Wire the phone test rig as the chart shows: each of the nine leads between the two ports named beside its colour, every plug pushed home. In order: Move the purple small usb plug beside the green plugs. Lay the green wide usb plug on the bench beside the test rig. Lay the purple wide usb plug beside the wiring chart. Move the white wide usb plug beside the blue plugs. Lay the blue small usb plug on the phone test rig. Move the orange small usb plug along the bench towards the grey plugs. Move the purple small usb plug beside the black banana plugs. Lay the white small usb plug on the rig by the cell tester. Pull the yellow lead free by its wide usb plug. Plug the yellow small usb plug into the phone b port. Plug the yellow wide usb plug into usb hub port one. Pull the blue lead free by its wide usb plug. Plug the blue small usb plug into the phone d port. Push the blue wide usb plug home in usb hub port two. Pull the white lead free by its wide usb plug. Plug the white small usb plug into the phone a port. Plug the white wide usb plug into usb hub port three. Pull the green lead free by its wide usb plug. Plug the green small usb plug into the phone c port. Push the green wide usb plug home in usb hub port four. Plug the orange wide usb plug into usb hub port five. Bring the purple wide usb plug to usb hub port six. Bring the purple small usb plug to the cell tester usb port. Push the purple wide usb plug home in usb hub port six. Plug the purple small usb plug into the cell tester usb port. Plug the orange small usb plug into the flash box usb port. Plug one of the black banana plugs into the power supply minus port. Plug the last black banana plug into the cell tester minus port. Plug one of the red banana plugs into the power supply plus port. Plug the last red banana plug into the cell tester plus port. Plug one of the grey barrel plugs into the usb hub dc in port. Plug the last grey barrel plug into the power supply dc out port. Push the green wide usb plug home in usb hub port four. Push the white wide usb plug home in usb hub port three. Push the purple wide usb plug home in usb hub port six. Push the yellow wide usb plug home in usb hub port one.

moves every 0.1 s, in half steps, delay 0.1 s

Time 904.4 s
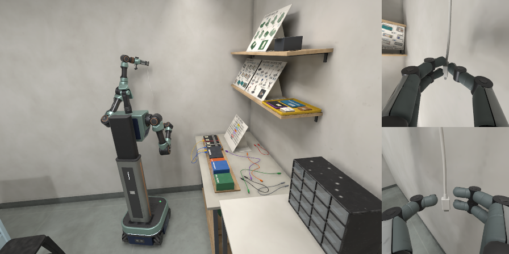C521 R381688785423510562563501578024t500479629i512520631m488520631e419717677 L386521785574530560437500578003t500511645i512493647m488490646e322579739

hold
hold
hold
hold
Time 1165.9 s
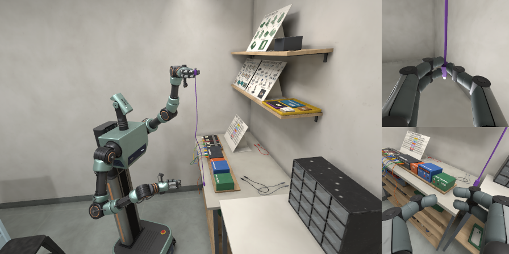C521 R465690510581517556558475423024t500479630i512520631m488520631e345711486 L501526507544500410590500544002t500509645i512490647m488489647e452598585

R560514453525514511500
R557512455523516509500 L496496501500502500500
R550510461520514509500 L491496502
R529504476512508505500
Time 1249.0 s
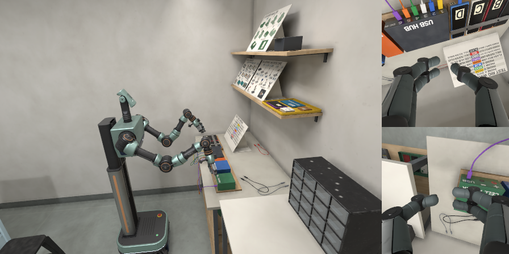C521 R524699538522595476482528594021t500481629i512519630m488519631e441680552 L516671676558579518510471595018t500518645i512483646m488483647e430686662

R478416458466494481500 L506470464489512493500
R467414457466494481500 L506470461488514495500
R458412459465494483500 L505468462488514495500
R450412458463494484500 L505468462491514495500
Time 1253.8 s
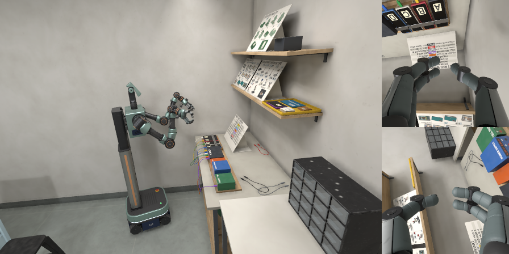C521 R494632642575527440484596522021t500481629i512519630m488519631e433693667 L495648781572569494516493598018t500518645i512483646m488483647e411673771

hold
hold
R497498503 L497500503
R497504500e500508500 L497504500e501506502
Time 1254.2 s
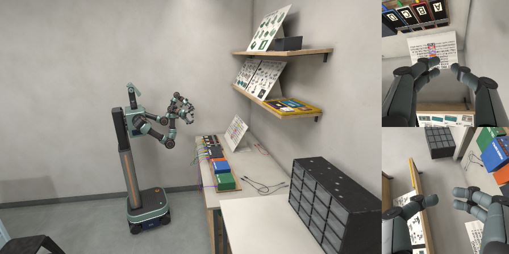C521 R494632642575527440484596522021t500481629i512519630m488519631e433693667 L495648781572569494516492598018t500518645i512483646m488483647e412673771

R497514497e500516500 L497514497e501516502
R497524500e501526502 L497524500e501526502
R498532501e500536503 L497532500e501534502
R498540501e498542501 L498540501e500542503
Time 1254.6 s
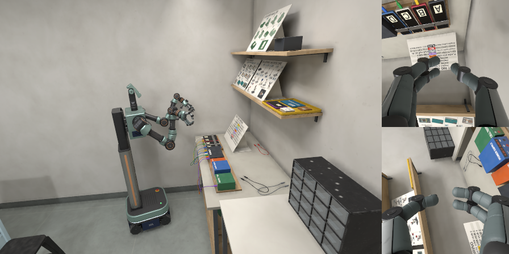C521 R494637641575527440484596522021t500481629i512519630m488519631e433697667 L495652781572570494516492598018t500518645i512483646m488483647e412677771

R497548500e493548498 L497548500e498546501
R497554500e490554498 L497554500e494552499
R497546500e494548499 L497546500e498546501
R497540500e498542501 L497540500e500542503
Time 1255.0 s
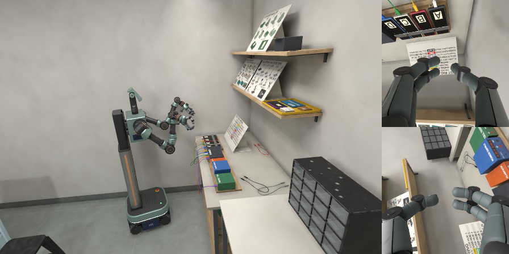C521 R494647641575527440484596522021t500481629i512519630m488519631e432707666 L495663781572569494516492598018t500518645i512483646m488483647e411686771

R496538501e501542502 L497540500e500540503
R496540501e498542501 L497542500e500542503
R497538500e501540502 L497538500e500540503
R497540500e500542500 L497540500e500542503
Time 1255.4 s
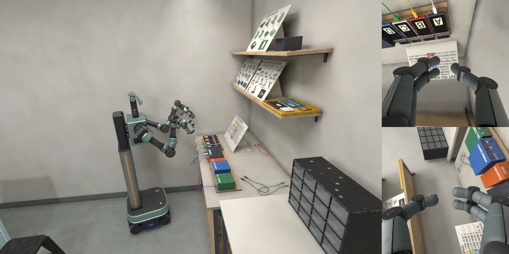C521 R494656642575527440484596522021t500481629i512519630m488519631e432716666 L495672781572570494516493598018t500518645i512483646m488483647e411696771

R497538500e501542502 L497538500e501540504
R498540501e498542501 L498540501e500542503
R498540501e498542501 L498538501e500540503
R497538500e500540500 L496538501e500540503
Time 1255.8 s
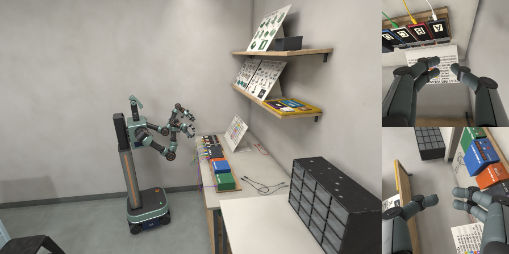C521 R494665642575527440484596522021t500481629i512519630m488519631e432725666 L495680781572569494516492598018t500518645i512483646m488483647e411704771

R497536500e503540500 L496538501e501540502
R497538500e501542502 L497540500e501542502
R497542500e498544501 L497542500e501542502
R497542500e498544501 L497542500e501542502
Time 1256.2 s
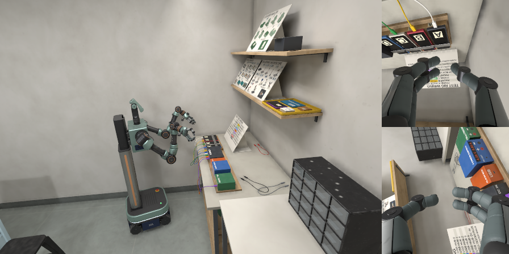C521 R494674641575527440484596522021t500481629i512519630m488519631e432733666 L495689781572569494516492598018t500518645i512483646m488483647e411713771

R497538500e500542500 L497538500e501540502
R497538500e501540502 L498538501e501540502
R498540501e501542502 L498540501e501542502
R498542501e498544501 L497542500e500542503
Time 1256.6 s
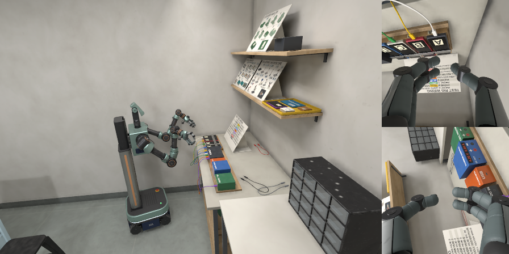C521 R494683641575527440484596522021t500481629i512519630m488519631e432742666 L495698781572569494516492598018t500518645i512483646m488483647e411722771

R497540500e500542503 L497540500e501542502
R497538500e500542500 L497538500e501542502
R497538500e501542502 L497538500e501540502
R497532500e505536503 L497534500e503536503
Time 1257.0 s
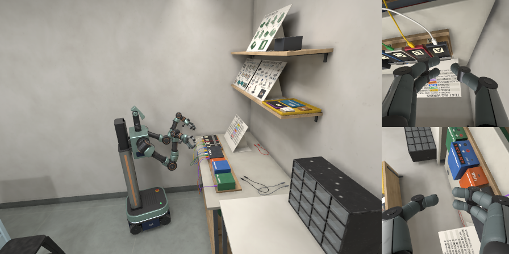C521 R494692641575527440484596522021t500481629i512519630m488519631e432751666 L495707781572569494516492598018t500518645i512483646m488483647e411731771

R497524500e508528504 L498524501e504528505
R498514501e505518503 L498514501e503518503
hold
hold
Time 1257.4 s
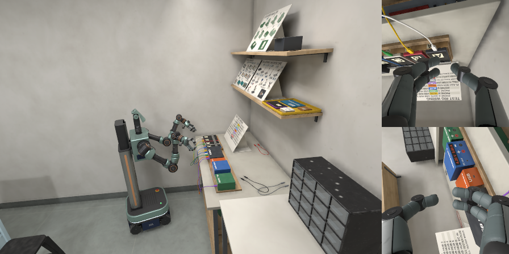C521 R494696642575527440484596522021t500481629i512519630m488519631e434757667 L495712781572570494516492598018t500518645i512483646m488483647e412737771

hold
R497500500
hold
R495508497497502500500t500498500i500501500m500501500
R486538480486510499500
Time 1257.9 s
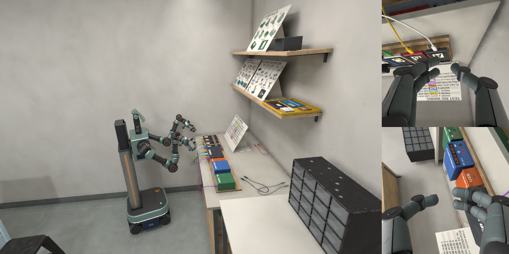C521 R494696641575527440484596522021t500481629i512519630m488519631e433757667 L495712781572569494516492598018t500518645i512483646m488483647e412737771

R478572464475518498500
R470586460468520496500i500501500
R461588465465516495500
R457584473465510498500
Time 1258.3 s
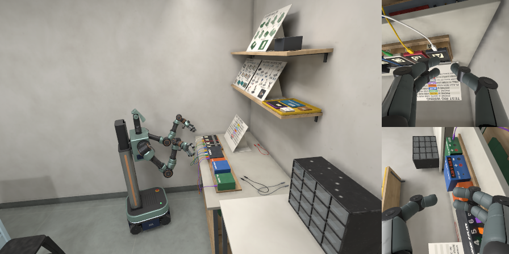C521 R490709635569515429487599508024t500479629i512520631m488520631e417771661 L495712781572570494516492598018t500518645i512483646m488483647e412737771

R455584480464508501500
R456588487463504502500
R456590495463498505500
R457596502461494509500
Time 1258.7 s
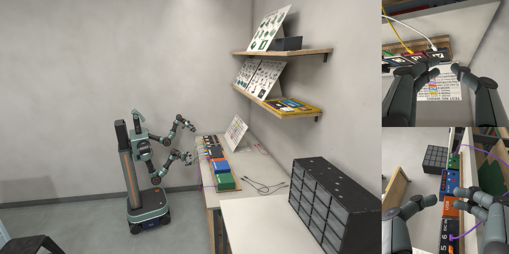C521 R481726631565496424487598483024t500479629i512520631m488520631e388781653 L495712781572569494516492598018t500518645i512483646m488483647e412737771

R462594508465490511500
R469596513467488514500
R474594516469486516500
R481596521469486516500
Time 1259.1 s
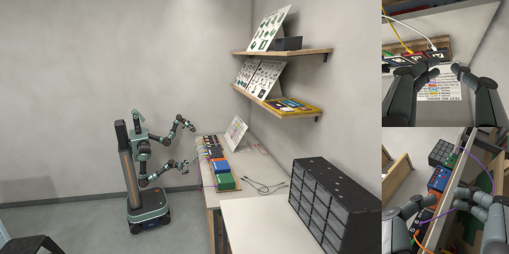C521 R473746632571482432482589458024t500479629i512520631m488520631e360780646 L495712781572569494516492598018t500518645i512483646m488483647e412737771

R485592523472484516500
R489594525471482519500
R491588526471482519500
R495588528471482519500
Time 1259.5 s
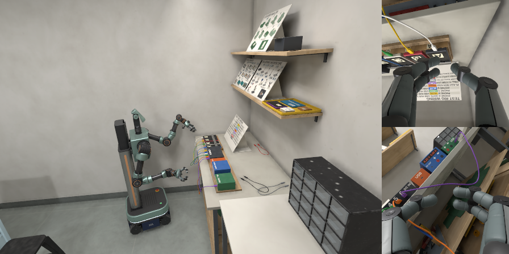C521 R470766637581478445478574437024t500479629i512520631m488520631e348776643 L495712781572570494516492598018t500518645i512483646m488483647e412737771

R496588529473480517500
R497584528473480517500
R496584527474480519500
R496586527473480520500
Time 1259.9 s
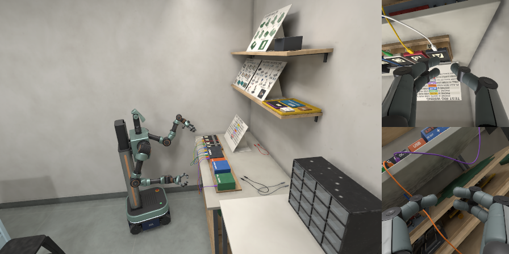C521 R470785644590479461479557420024t500479629i512520631m488520631e345774642 L495712781572570494516492598018t500518645i512483646m488483647e412737771

R496584524474480519500
R496582524474480519500
R495582522474480519500
R495582519473480520500
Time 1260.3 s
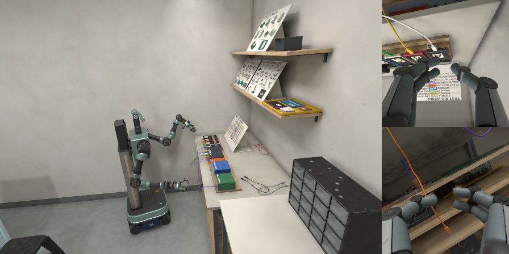C521 R469804649597486478485538409024t500479629i512520631m488520631e346774640 L495712781572570494516492598018t500518645i512483646m488483647e412737771

R494580515471480519500
R495580512473480517500
R493582511474480519500
R491580508473482520500
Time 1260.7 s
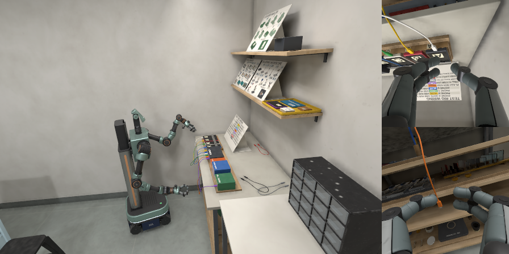C521 R469821653600497494495517402024t500479629i512520631m488520631e350775638 L495712781572569494516492598018t500518645i512483646m488483647e412737771

R490572503474484519500
R493542501485490513500
R497512500
L497498500
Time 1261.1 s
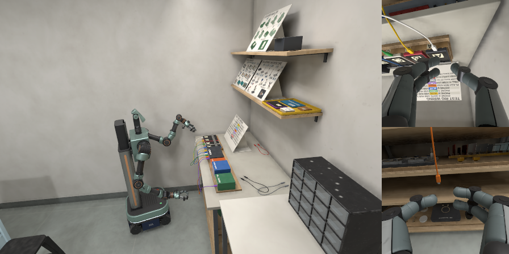C521 R467836654600509505505500400024t500479629i512520631m488520631e353776637 L495712781572570494516492598018t500518645i512483646m488483647e412737771

hold
R507498502
R533498514501506494500
R559498524499514490500
R570498531499518490500
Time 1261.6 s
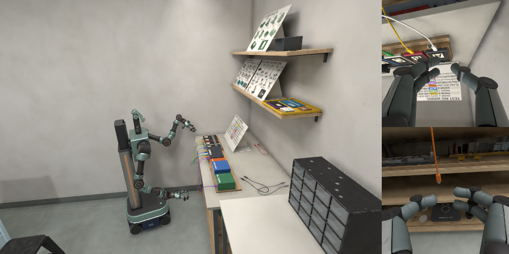C521 R470836655600508503503500400024t500479629i512520631m488520631e356777639 L495712781572569494516492598018t500518645i512483646m488483647e412737771

R571498529499518490500
R565498524501514492500
R555498516501510494500
R546498506
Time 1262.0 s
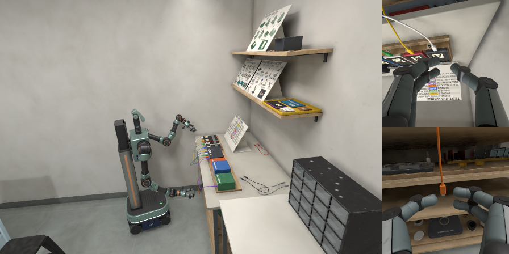C521 R485836661600500492492500400024t500479629i512520631m488520631e371781650 L495712781572570494516492598018t500518645i512483646m488483647e412737771

R538498499
R533498496
R529498497
R517498499
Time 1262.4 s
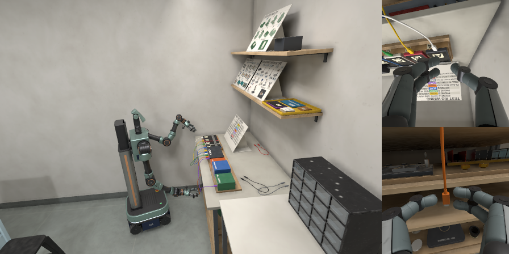C521 R493836661599499489489501401024t500479629i512520631m488520631e380782652 L495712781572569494516492598018t500518645i512483646m488483647e412737771

R504498499
hold
hold
Rt500505500i500495500m500495500
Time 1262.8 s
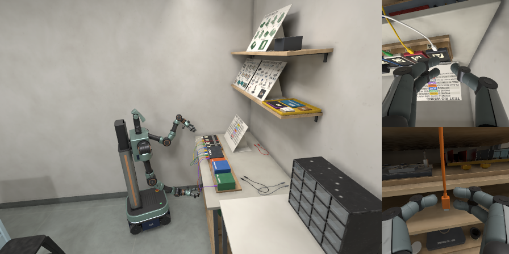C521 R496836661599499489489501401024t500479629i512520631m488520631e382782652 L495712781572569494516492598018t500518645i512483646m488483647e412737771

hold
Rt500505500i500495500m500495500
Rt500503500i500495500m500495500
Rt500503500i500495500m500495500
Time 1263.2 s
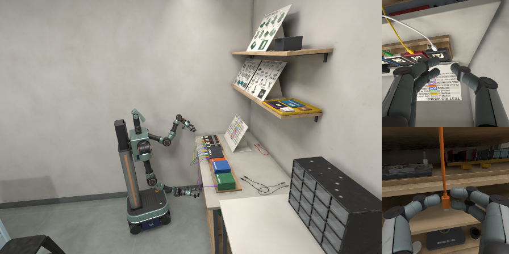C521 R496836661599499489489500401014t500484629i512515631m488515631e382782652 L495712781572569494516492598018t500518645i512483646m488483647e412737771

Rt500503500i500495500m500495500
Rt500504500i500495500m500495500
Rt500498500i500495500m500500499
Rt500500499i500499499m500499499
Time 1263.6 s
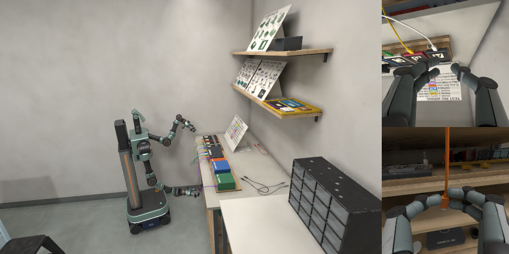C521 R496836661599499489489500401008t500486630i512510631m488511632e382782652 L495712781572569494516492598018t500518645i512483646m488483647e412737771

Rt500503498i500498498m500496498
Rt500505498i500498498m500495498
hold
hold
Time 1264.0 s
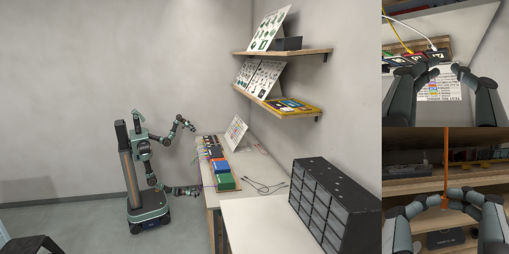C521 R496836661599499489489501401007t500486629i512509630m488510631e382782652 L495712781572569494516492598018t500518645i512483646m488483647e412737771

Rt500505498i500497498m500495498
Rt500508495i500494496m500493496
Rt500512493i500491495m500490494
hold
hold
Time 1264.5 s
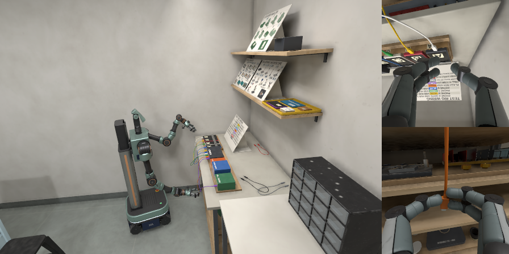C521 R496836661599499489489501401006t500487629i512509630m488510631e382782652 L495712781572569494516492598018t500518645i512483646m488483647e412737771

R484474500
R467448498
R457434499
R460428499
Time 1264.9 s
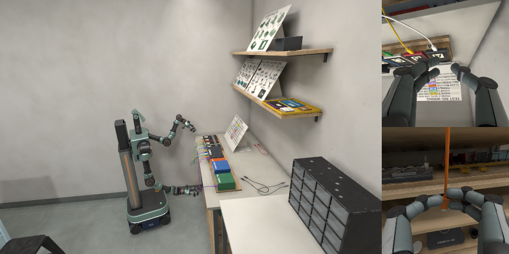C521 R493831661599500489489500401005t500487629i512509630m488510631e375782650 L495712781572570494516492598018t500518645i512483646m488483647e412737771

R459422498
R456418497500502497500
R455422490505504496500
R458430481512506495500
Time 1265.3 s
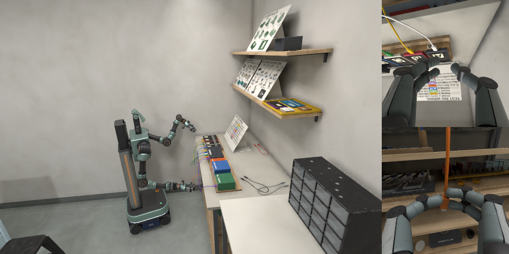C521 R484816661599500489489501401005t500487629i512509630m488510631e359779646 L495712781572569494516492598018t500518645i512483646m488483647e412737771

R463446468523512494500
R465454458530516493500
R469460453532518492500
R473462455532518492500
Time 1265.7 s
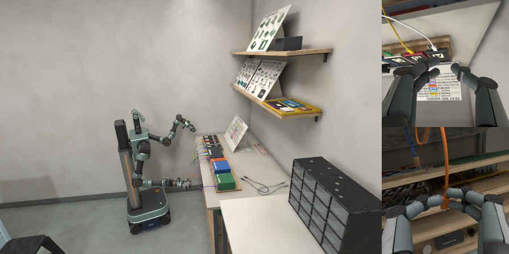C521 R476804654598499481482516403005t500487629i512509630m488510631e348775642 L495712781572569494516492598018t500518645i512483646m488483647e412737771

R477464457535518492500
R480464457535518492500
R485462457535518492500
R488462461535516495500
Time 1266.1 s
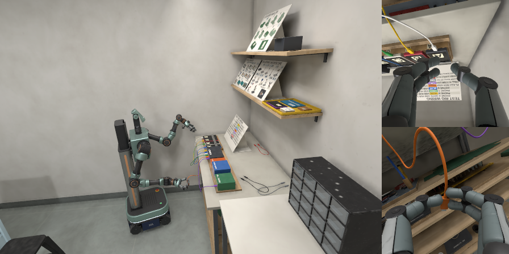C521 R471796645595500469471540413005t500487629i512509630m488510631e344773637 L495712781572569494516492598018t500518645i512483646m488483647e412737771

R492460462535516495500
R495458463535516495500
R496456464535518495500
R495454465536518496500
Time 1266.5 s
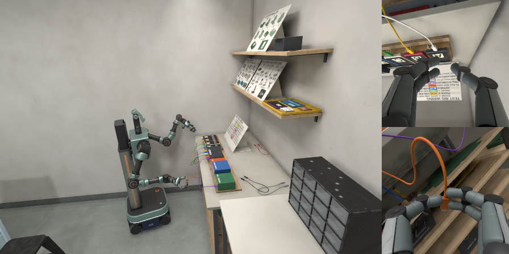C521 R469789636591506459464562430005t500488628i512509630m488510631e344770631 L495712781572569494516492598018t500518645i512483646m488483647e412737771

R492452468536518499500
R490454472533516502500
R492470484520510502500
hold
